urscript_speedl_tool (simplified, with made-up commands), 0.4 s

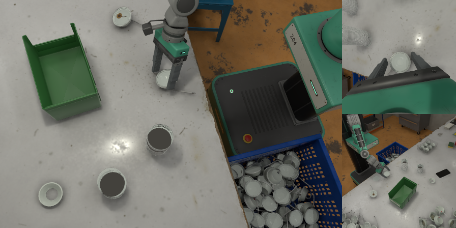R 58 851 387, -11 89 -44, -51 33 79, 78. Camera 895, 9 95 30, 100 -10 0

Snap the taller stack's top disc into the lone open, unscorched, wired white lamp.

speedl(in_tool([0.004, -0.001, -0.020, 0.00, -0.40, 0.00]), a=5)
rq_move(166)
